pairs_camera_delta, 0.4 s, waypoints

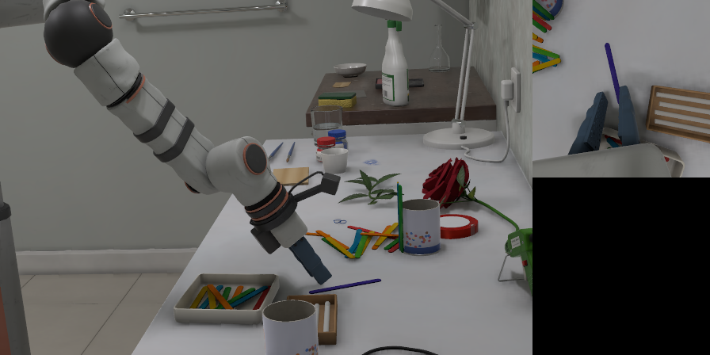R 78 138 1283, 55 75 36, 31 22 -93, 25. Camera 500, -7 -96 -26

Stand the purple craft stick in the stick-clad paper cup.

position x=-2 y=+4 z=-2 rotation rx=+0.5 ry=+1.1 rz=+0.7
